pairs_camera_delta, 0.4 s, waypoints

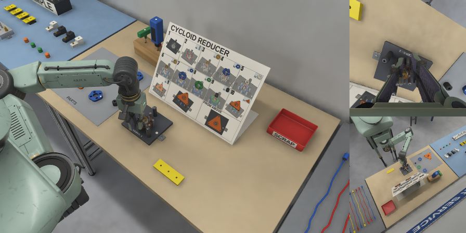R -138 27 990, 2 64 77, -96 -20 19, 16. Base. Camera 831, -2 -64 -77

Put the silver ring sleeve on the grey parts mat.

position x=+0 y=+0 z=+0 rotation rx=+0.0 ry=+0.0 rz=+0.0 grip=-16 | base forward=+0 left=+0 turn_left=+0.0
